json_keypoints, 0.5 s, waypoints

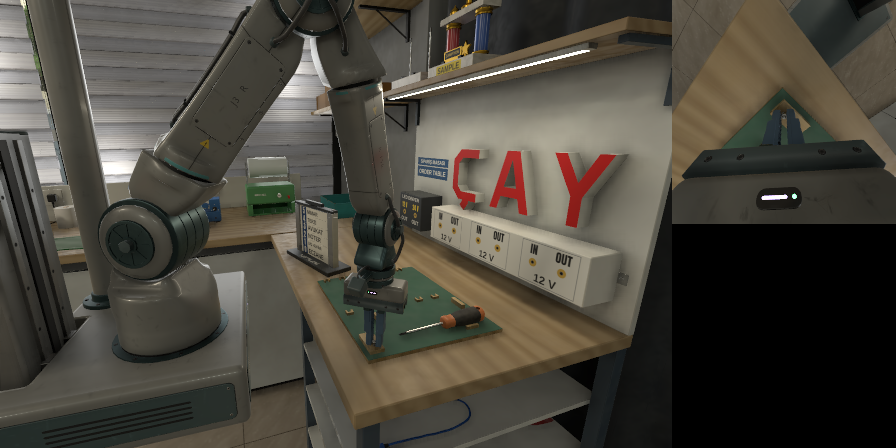R 403 -1 912, -1 0 -100, -80 60 0, 8. Base. Camera 193 -513 1285, 25 93 -25, 96 -27 -2
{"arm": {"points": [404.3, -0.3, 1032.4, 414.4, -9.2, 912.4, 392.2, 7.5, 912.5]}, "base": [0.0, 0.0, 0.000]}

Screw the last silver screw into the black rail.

{"arm": {"points": [404.4, 7.0, 1074.0, 412.2, 2.4, 953.9, 394.5, 12.4, 954.1]}, "base": [-0.1, 0.0, 0.001]}
